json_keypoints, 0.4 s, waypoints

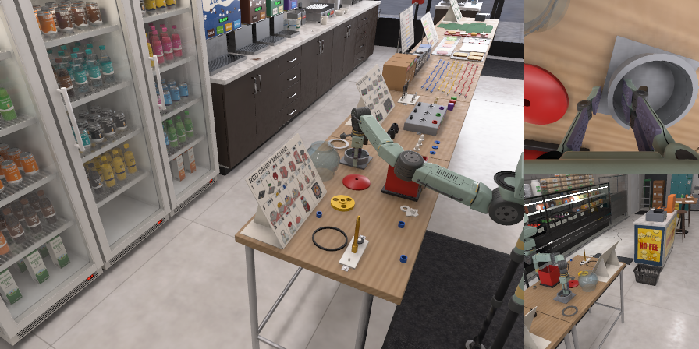R 855 -240 35, 0 0 -100, 23 -97 0, 34. Base. Camera 409 1404 998, 44 -73 -53, -87 -50 -3
{"arm": {"points": [854.6, -239.9, 154.6, 849.0, -214.0, 34.5, 861.3, -266.7, 34.8]}, "base": [0.0, 0.0, 0.000]}

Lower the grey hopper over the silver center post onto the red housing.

{"arm": {"points": [855.5, -239.9, 154.3, 852.7, -230.8, 34.3, 857.3, -250.4, 34.4]}, "base": [-0.2, 0.2, 0.000]}
